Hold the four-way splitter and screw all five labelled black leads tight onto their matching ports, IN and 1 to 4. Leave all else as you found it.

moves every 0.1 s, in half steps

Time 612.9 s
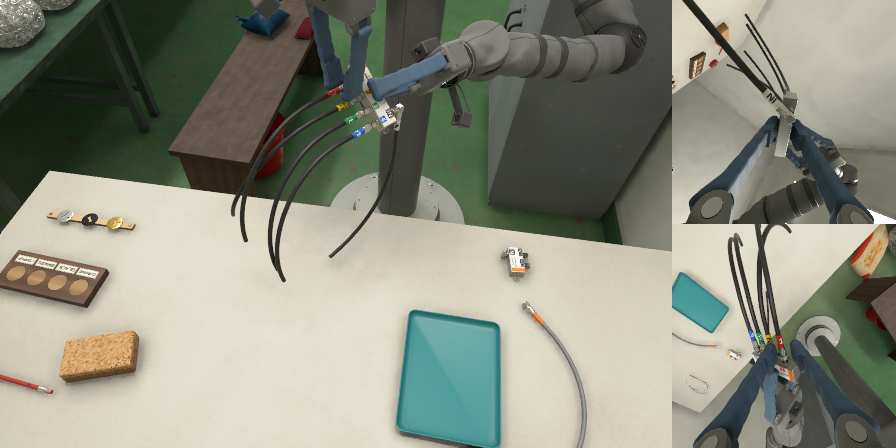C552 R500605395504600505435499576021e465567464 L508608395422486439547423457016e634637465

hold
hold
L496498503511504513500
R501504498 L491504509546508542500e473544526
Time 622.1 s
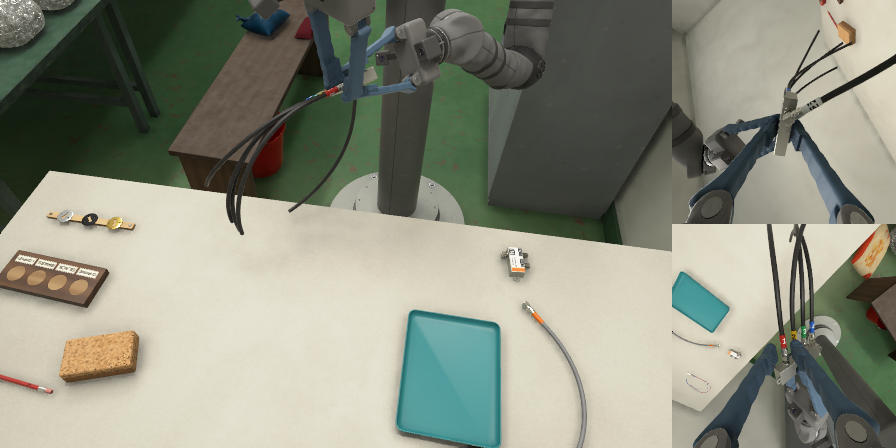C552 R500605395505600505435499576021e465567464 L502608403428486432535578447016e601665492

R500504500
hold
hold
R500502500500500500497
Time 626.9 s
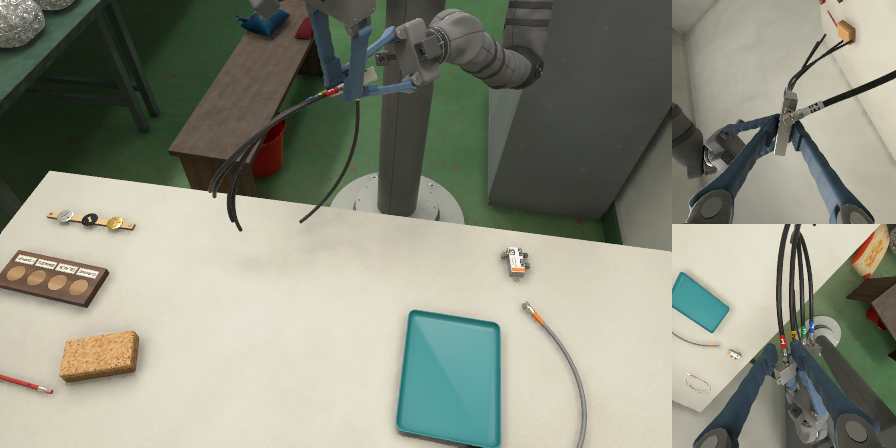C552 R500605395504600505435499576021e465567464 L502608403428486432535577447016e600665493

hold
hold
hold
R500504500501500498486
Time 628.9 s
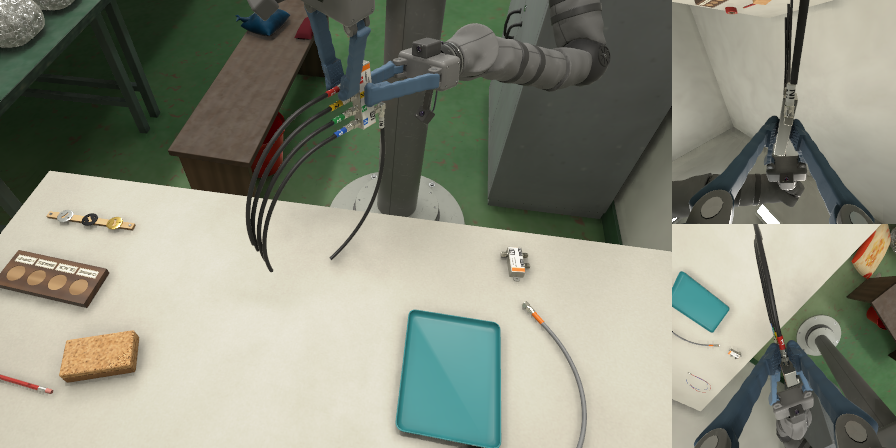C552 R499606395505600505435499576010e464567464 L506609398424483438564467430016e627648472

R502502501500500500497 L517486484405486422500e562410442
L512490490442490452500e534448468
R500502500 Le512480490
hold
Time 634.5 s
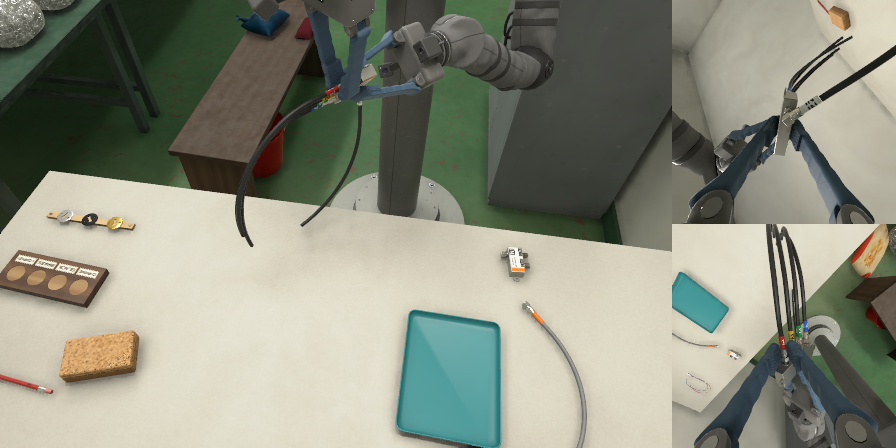C552 R499605395504600505435499576010e465567464 L503609402428484433548558434016e607663488

R502502501500500500497 L519506476377482394500e624418404
R500502500500500500497 L522500475374480392500e614406406
L522494475372480391500e602396411
L521486477372480391500e593386415
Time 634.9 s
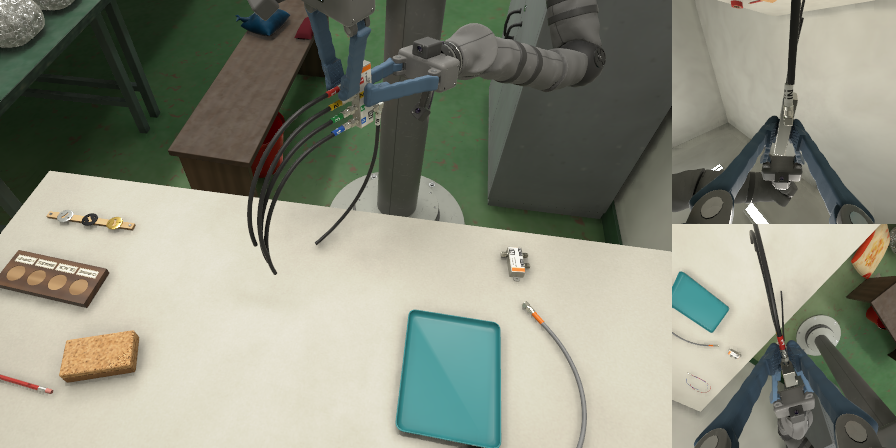C552 R499605395505600505435499576010e465567464 L506609398424483437565476428016e626649474

L518486482392484408500e572400434
L513488489427488440500
hold
hold
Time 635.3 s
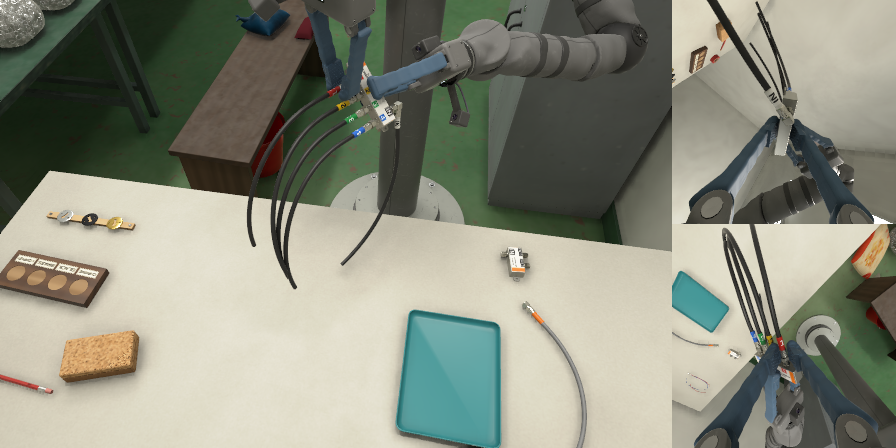C552 R500606395505600505435499576010e465567464 L508608396421486440548425455016e635637465

hold
hold
hold
hold
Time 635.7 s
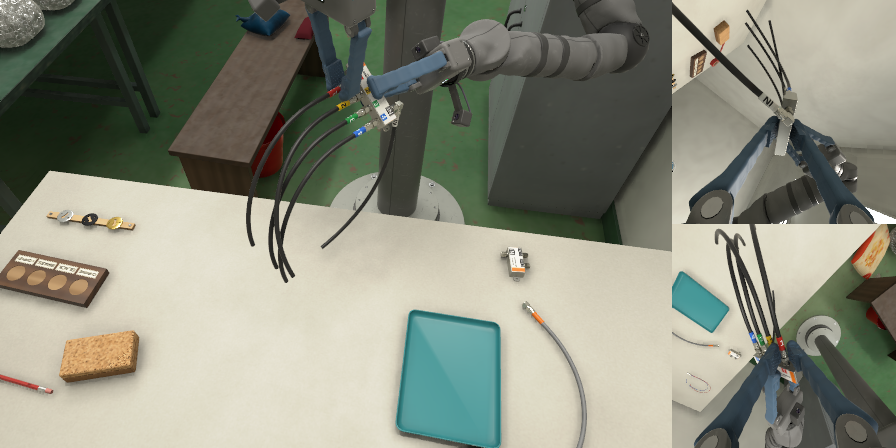C552 R500606395505600505435499576010e465567464 L508608396421486440547423457016e635636465

hold
hold
hold
hold
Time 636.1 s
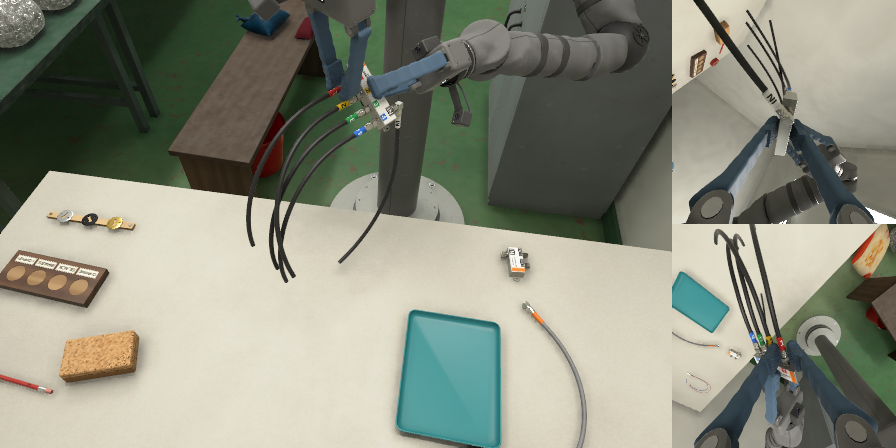C552 R500606395505600505435499576010e465567464 L508608396421486440547423457016e635636465

hold
hold
hold
hold
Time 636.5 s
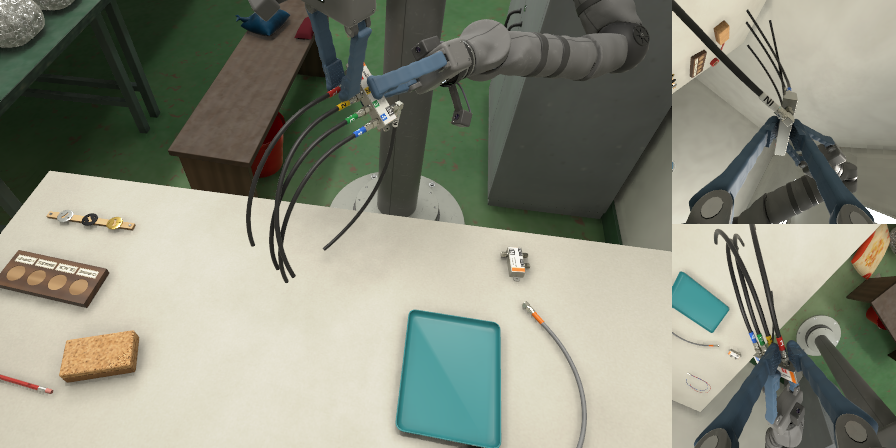C552 R500606395505600505435499576010e465567464 L508608396421486440547423457016e635636465

hold
hold
hold
hold
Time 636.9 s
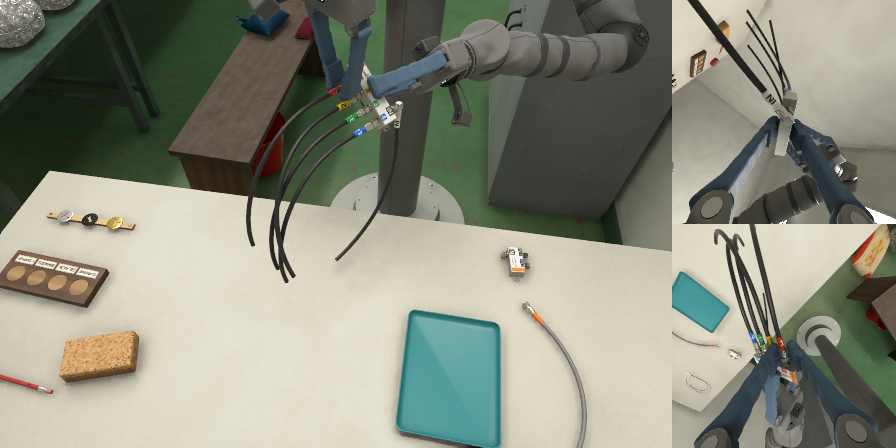C552 R500606395505600505435499576010e465567464 L508608396421486440547423457016e635636465

hold
hold
hold
hold
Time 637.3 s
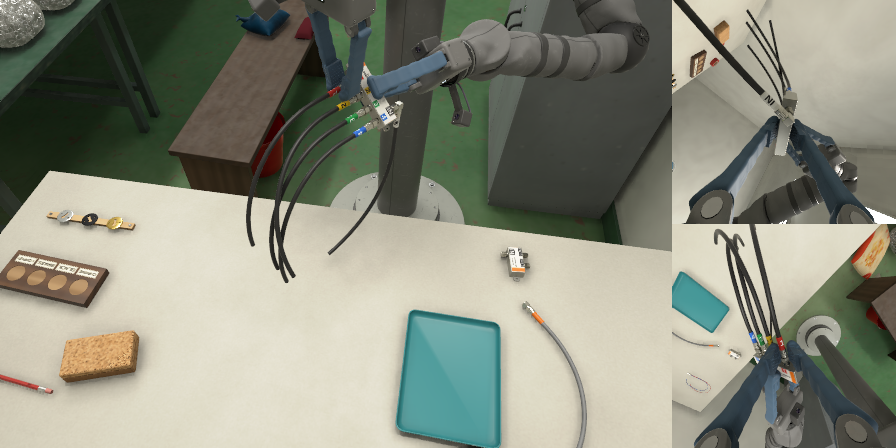C552 R500606395505600505435499576010e465567464 L508608396421486440547423457016e635636465

hold
hold
hold
hold
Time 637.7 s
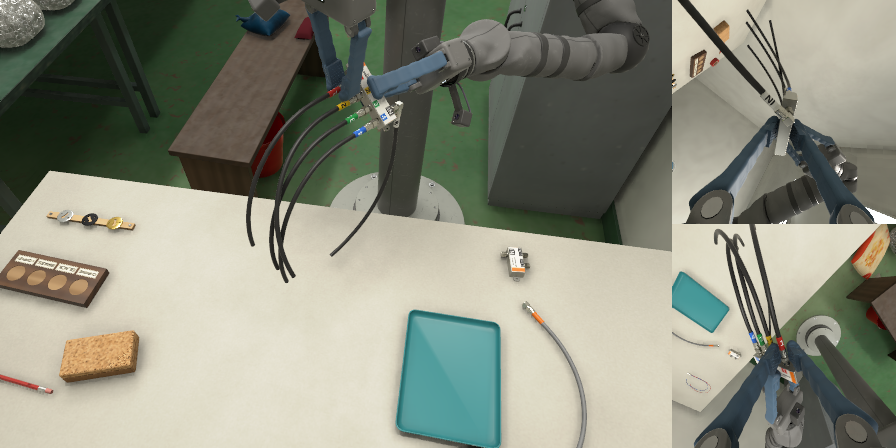C552 R500606395505600505435499576010e465567464 L508608396421486440547423457016e635636465

hold
hold
hold
hold
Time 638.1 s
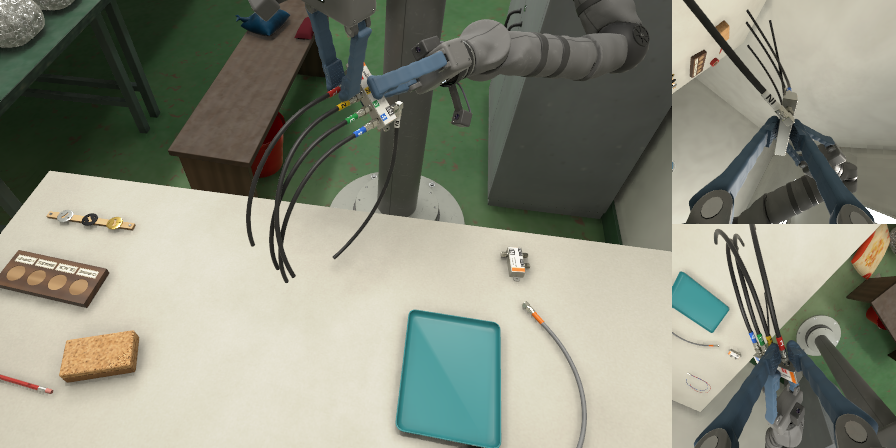C552 R500606395505600505435499576010e465567464 L508608396421486440547423457016e635636465

hold
hold
hold
hold
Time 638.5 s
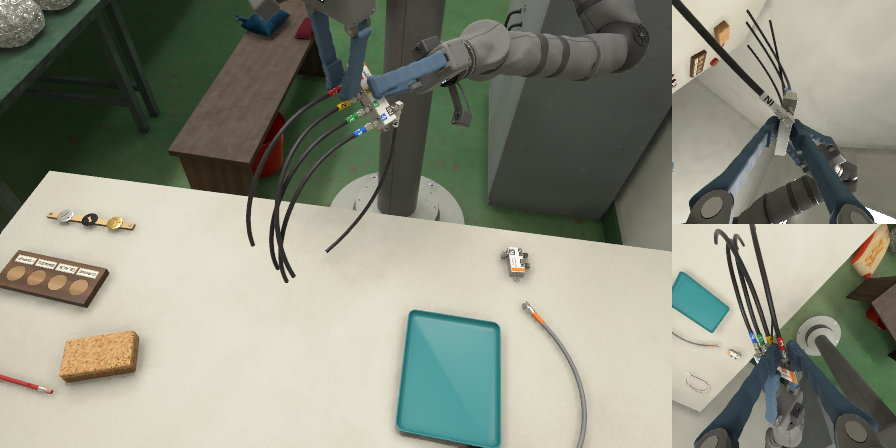C552 R500606395505600505435499576010e465567464 L508608396421486440547423457016e635636465

hold
hold
hold
hold
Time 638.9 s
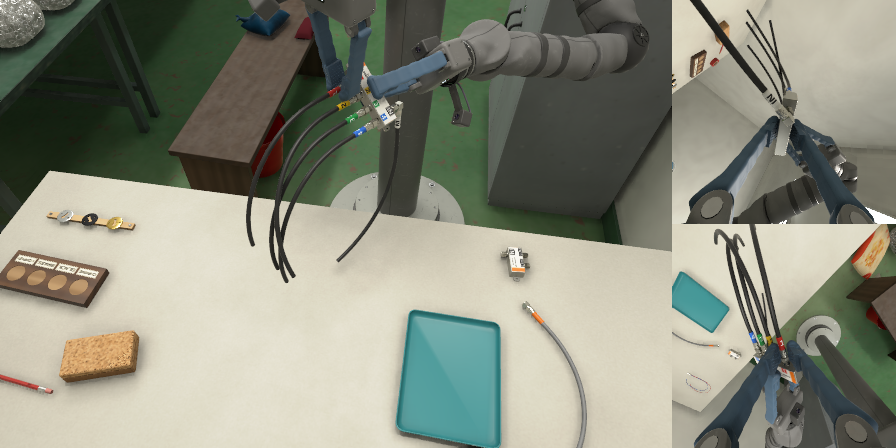C552 R500606395505600505435499576010e465567464 L508608396421486440547423457016e635636465

hold
hold
hold
hold
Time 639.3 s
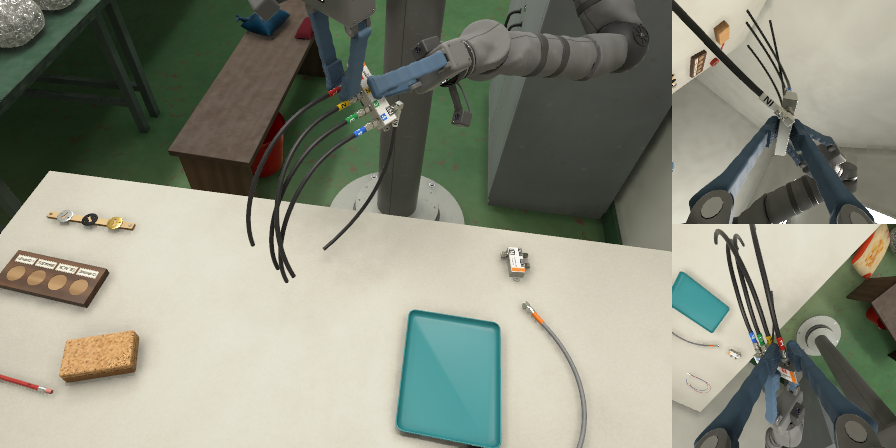C552 R500606395505600505435499576010e465567464 L508608396421486440547423457016e635636465

hold
hold
hold
hold
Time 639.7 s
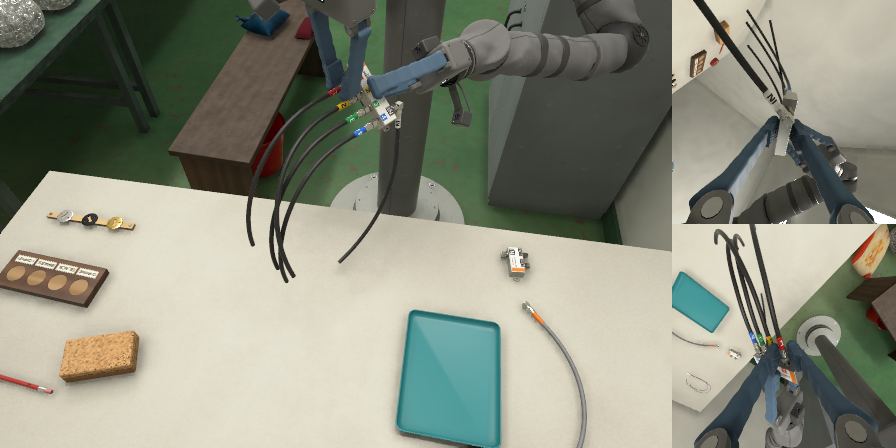C552 R500606395505600505435499576010e465567464 L508608396421486440547423457016e635636465

hold
hold
hold
hold
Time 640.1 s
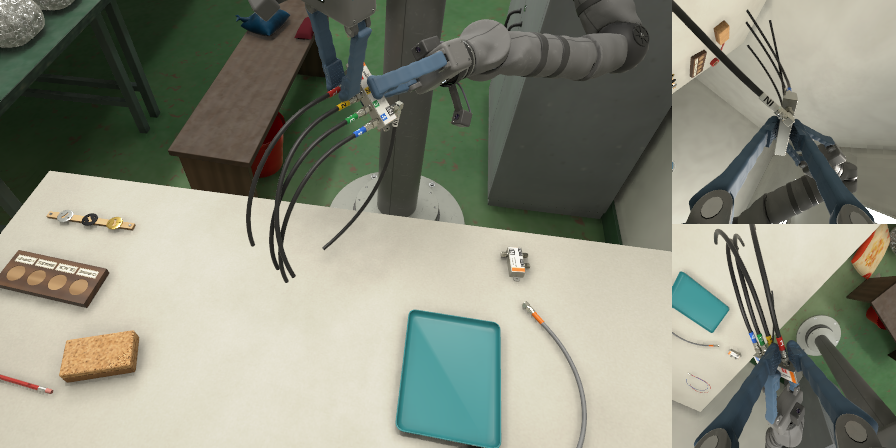C552 R500606395505600505435499576010e465567464 L508608396421486440547423457016e635636465

hold
hold
hold
hold
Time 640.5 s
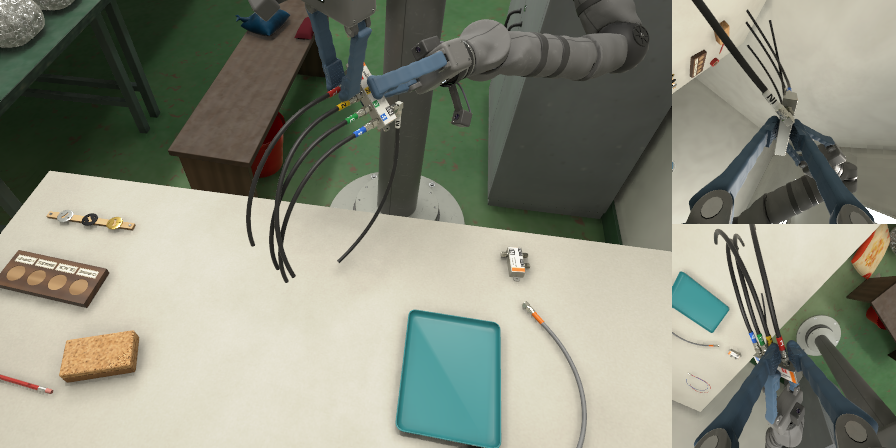C552 R500606395505600505435499576010e465567464 L508608396421486440547423457016e635636465

hold
hold
hold
hold
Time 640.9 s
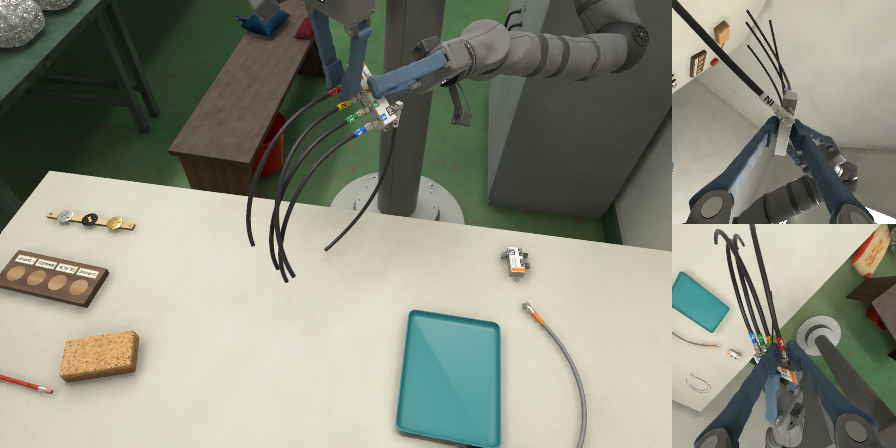C552 R500606395505600505435499576010e465567464 L508608396421486440547423457016e635636465

hold
hold
hold
hold
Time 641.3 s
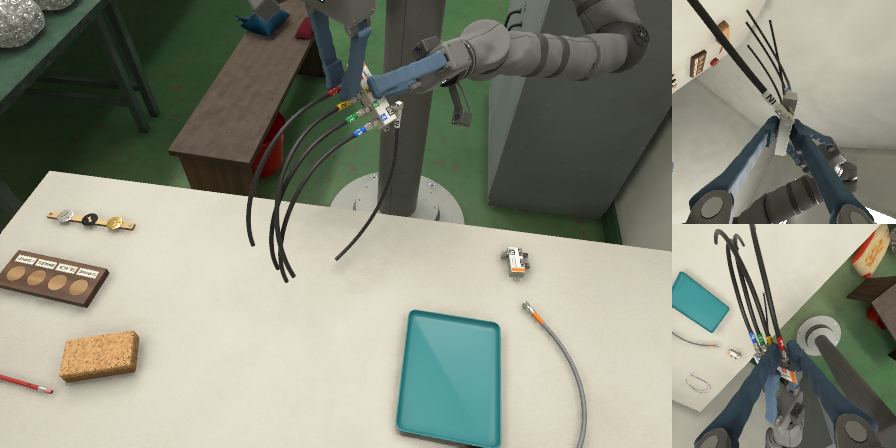C552 R500606395505600505435499576010e465567464 L508608396421486440547423457016e635636465

hold
hold
hold
hold
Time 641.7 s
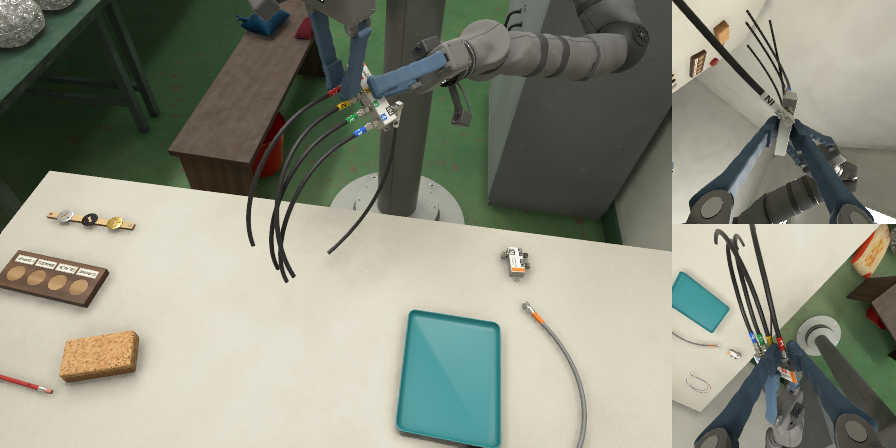C552 R500606395505600505435499576010e465567464 L508608396421486440547423457016e635636465

hold
hold
hold
hold
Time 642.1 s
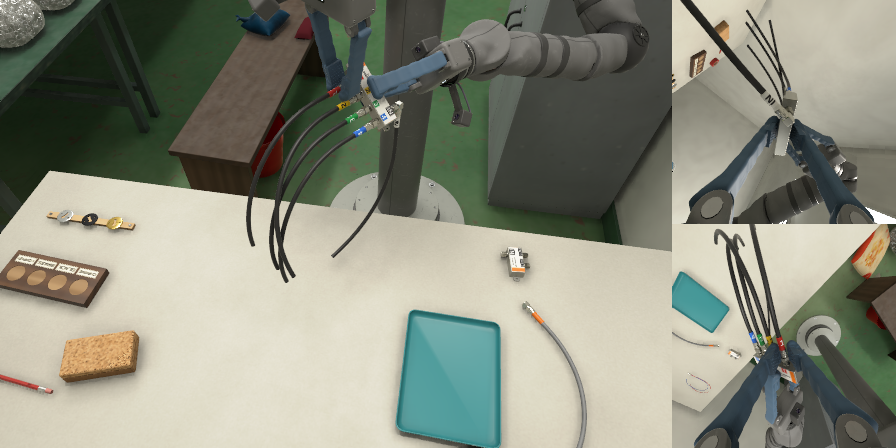C552 R500606395505600505435499576010e465567464 L508608396421486440547423457016e635636465

hold
hold
R499500502500500500511
hold
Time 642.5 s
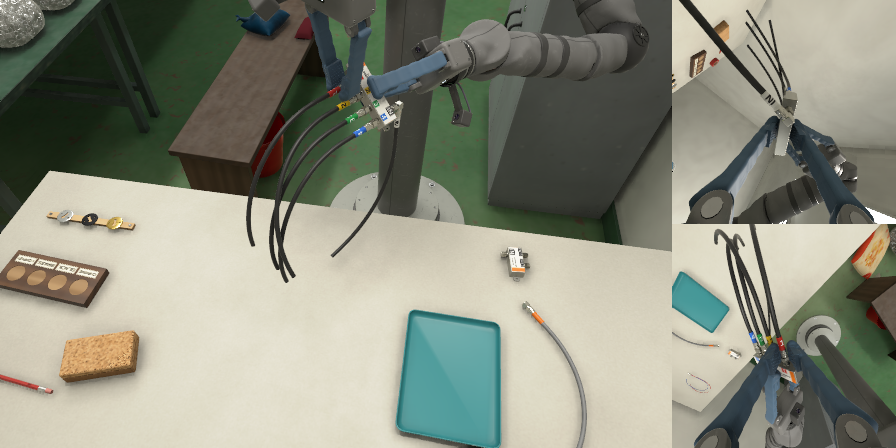C552 R500606395505600505435499576010e465567464 L508608396421486440547423457016e635636465

hold
R500502500
hold
hold
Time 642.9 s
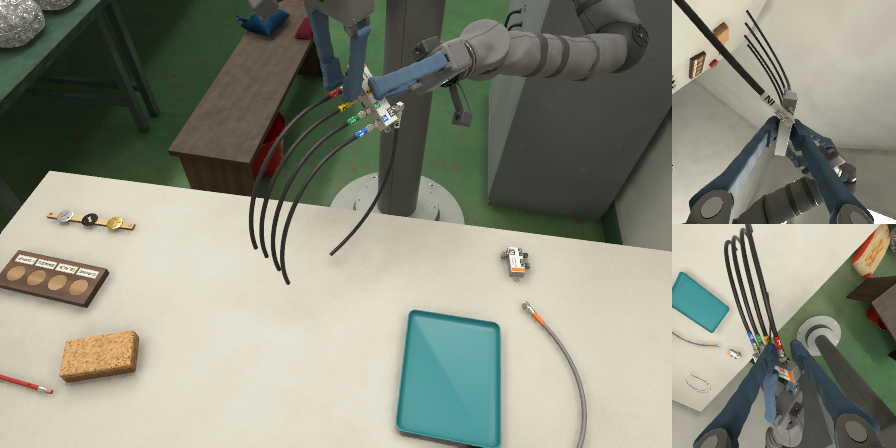C552 R499605395505600505435499576021e464567464 L508608396422486439547423457016e635637465

hold
L495500506517508524500
R500502500 L489504512548518559500
L485508519581524591500
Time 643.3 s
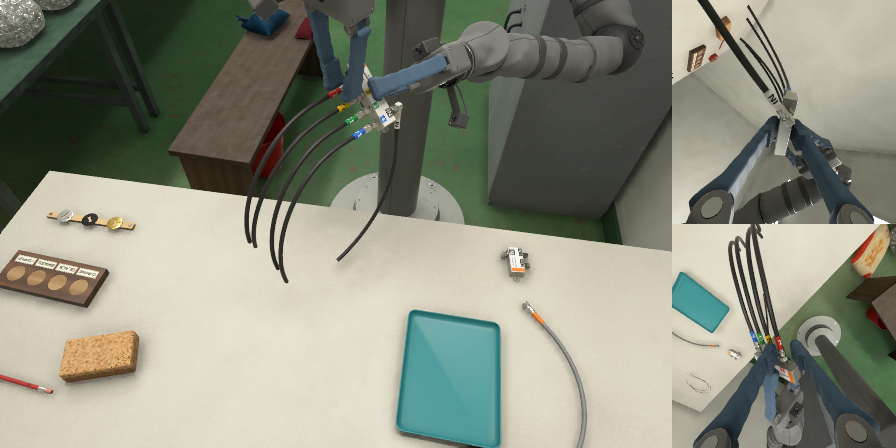C552 R499605395505600505435499576021e464567464 L508608396422484440552431450016e633640467

L482508522606524609500
L485508521619520613500
L484502523626518613500
R500498500 L484496523627518611500
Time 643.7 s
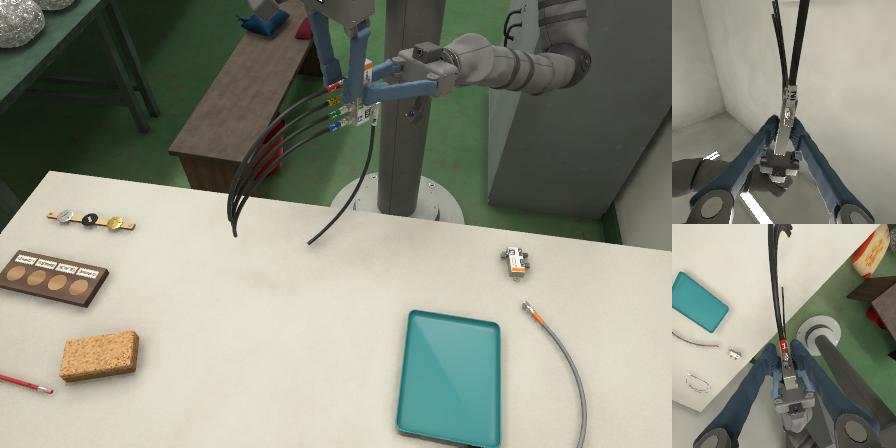C552 R500606395505600505435499576021e465567464 L505609400426476437564505423016e617658483

L485490521627518611500
L488488519604514590500e362544597
L492490512568508560500
hold
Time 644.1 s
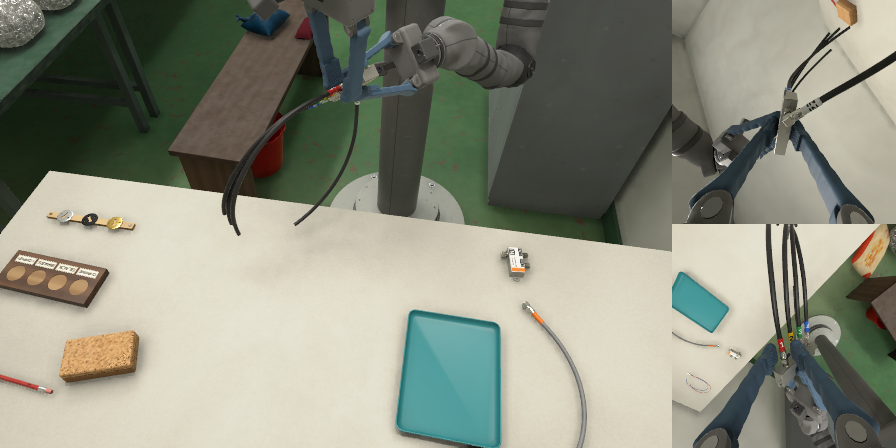C552 R499605395505600505435499576021e465567464 L503608402432481429539573444016e596667498

L498494504
hold
hold
hold
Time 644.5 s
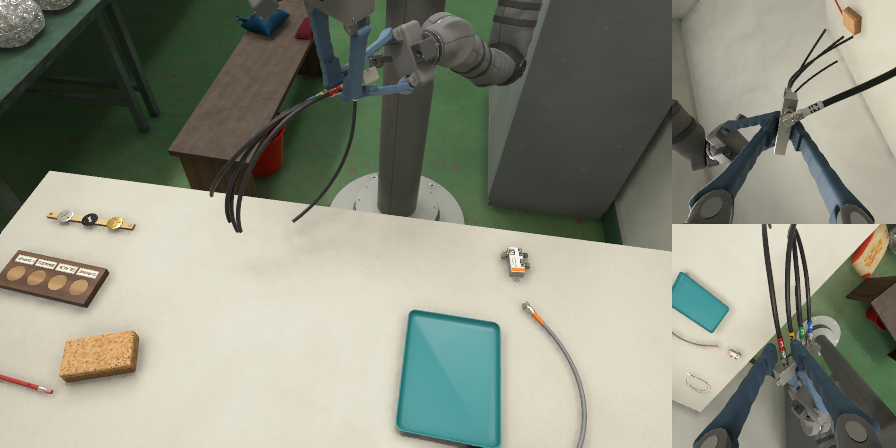C552 R499605395505600505435499576021e465567464 L503608403433481428535578448016e593667500

hold
R500504500500500500486
hold
hold
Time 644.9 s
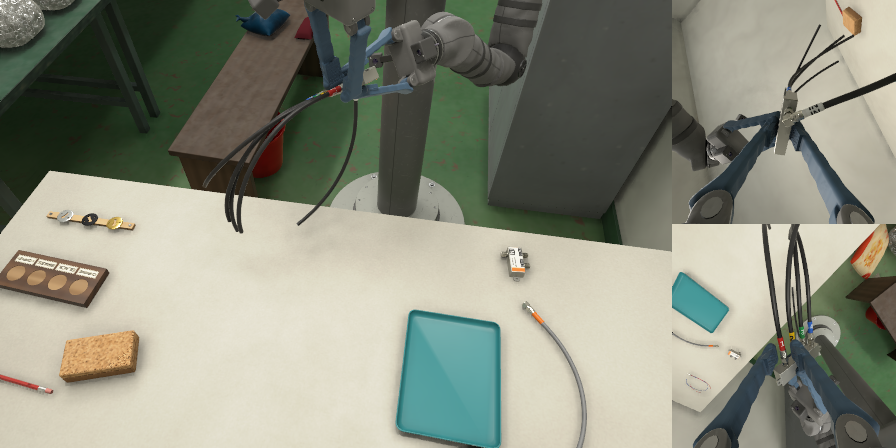C552 R499605395504600505435499576015e465567464 L503608403433481428535578447016e593667500

hold
hold
R500502500
R500502500500500500497
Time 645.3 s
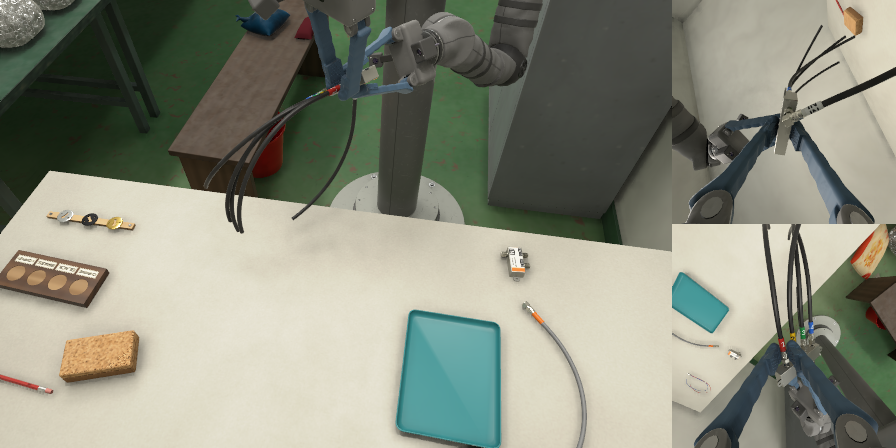C552 R499605395504600505435499576010e465567464 L502608403433481428534577447016e593667500

R500502500500500500497
R500502500500500500497 L501500498488500492500
R502502501500500500497 L504506493454494463500
L509510487418488433500
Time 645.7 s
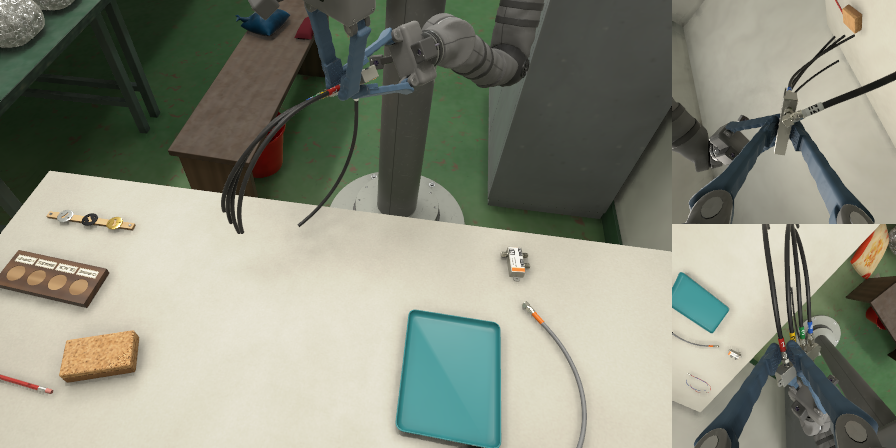C552 R499605395504600505435499576010e465567464 L503608403432480429538573443016e596667498

L515512481390484407500
L518508478380482397500
L519502476375482393500
L522496475374480392500
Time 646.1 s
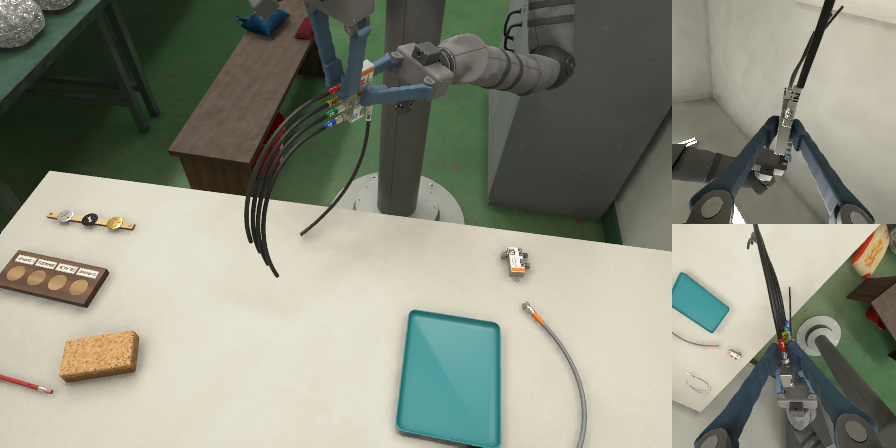C552 R499605395504600505435499576010e465567464 L505610400426475437564504423016e617659483

L521488477372480391500
L519486481382482401500
L514486487416488432500
R502502501500500500500 L509492491452492462500
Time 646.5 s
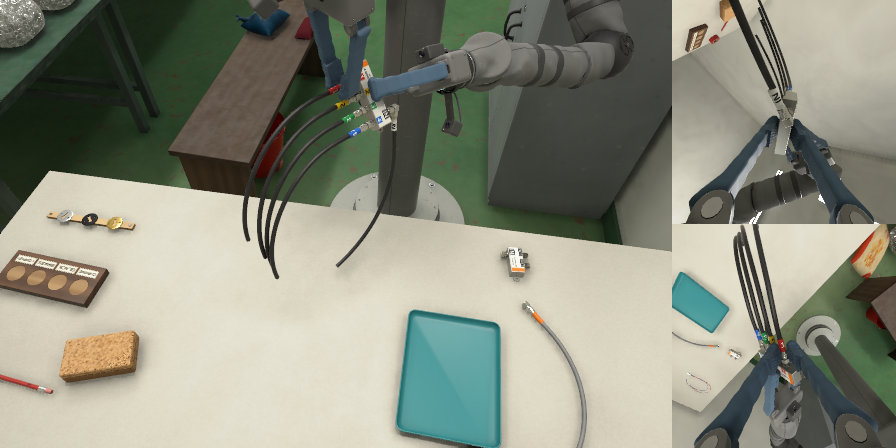C552 R500605395505600505435499576010e465567464 L508608397419480444551430450016e633641468

hold
hold
hold
L501498498
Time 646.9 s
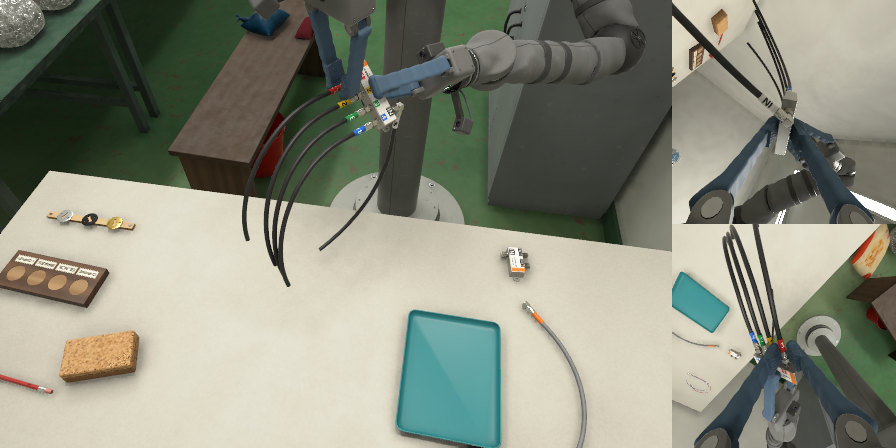C552 R500605395505600505435499576010e465567464 L508608396419481445547423457016e635639467

hold
hold
hold
hold
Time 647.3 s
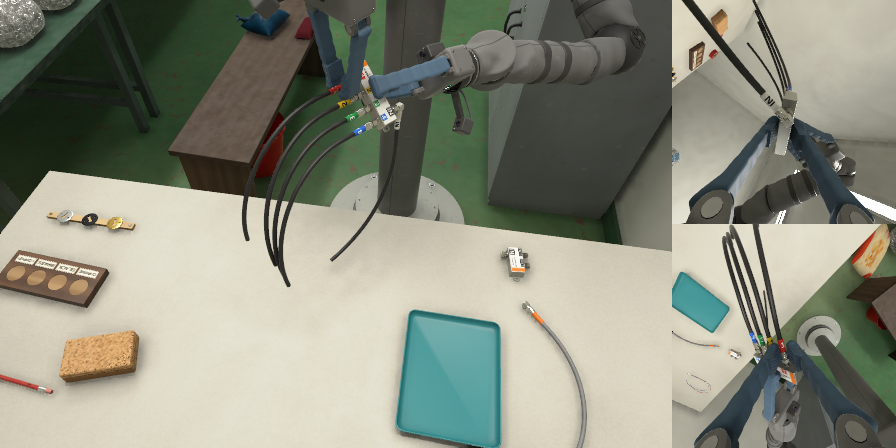C552 R500605395505600505435499576010e465567464 L508608396419481445547423457016e635639467

R500502500500500500511
hold
hold
L498498499499500502500
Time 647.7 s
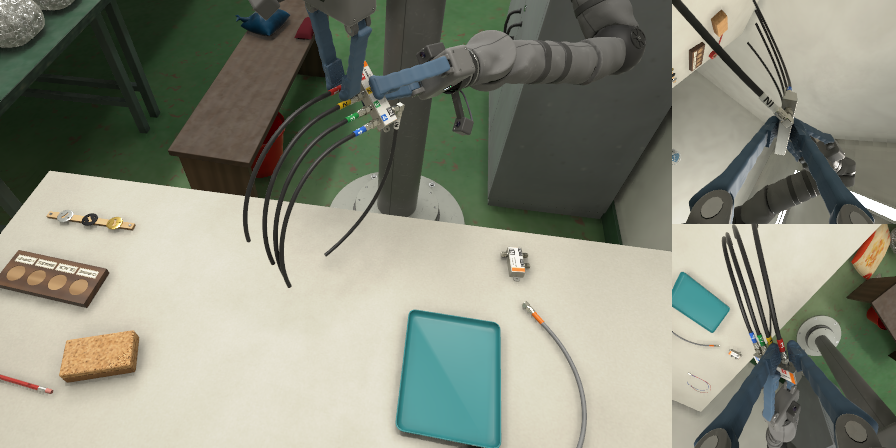C552 R500605395505600505435499576018e464567464 L509608396419481444547423457016e635639467

L496496503
hold
hold
hold
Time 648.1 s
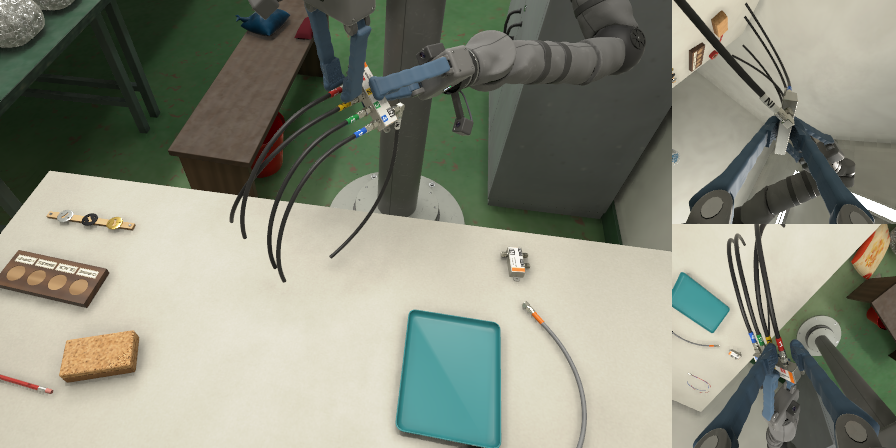C552 R499605395505600505435499576021e464567464 L508608396419481445547423457016e635639467

L496498503511504514500
L491502509544510545500
L485506515577518578500
L481508519603520601500
